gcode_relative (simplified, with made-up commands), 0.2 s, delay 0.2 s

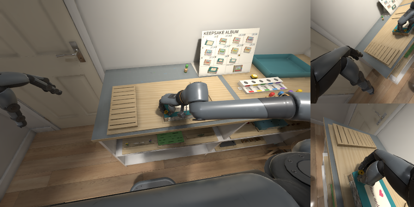R 451 -113 74, 0 2 -100, 73 69 1, 14, tips 16 30 123, 25 61 125, 6 61 124, -14 43 56. L 372 294 307, 0 1 -100, -94 34 0, 96, tips 17 13 122, 29 -106 123, 6 -107 125, -18 -107 121. Base. Head -8 52. Camera 124 -10 574, 61 -9 -79, -14 -99 0

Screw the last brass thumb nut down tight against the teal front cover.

T1 G91 G1 X1.2 Y0.2 Z-0.3 A-0.1 B0.2 C-18.1 S0.6
